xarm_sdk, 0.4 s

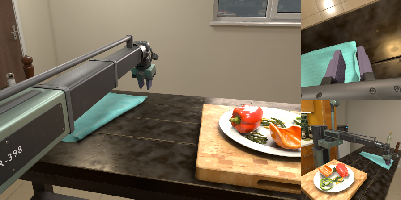R 978 -23 68, 32 -1 -95, -14 -99 -3, 26. Base. Camera -111 -317 453, 90 22 -38, 24 -97 -1
arm.set_servo_cartesian([978.5, -23.5, 67.7, -178.0, -18.3, -8.7])
arm.set_gripper_position(235)
base.move(0.0, 0.0, 0.0)

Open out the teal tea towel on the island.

arm.set_servo_cartesian([978.5, -23.6, 22.3, -178.0, -18.3, -8.7])
base.move(0.0, 0.1, 0.0)
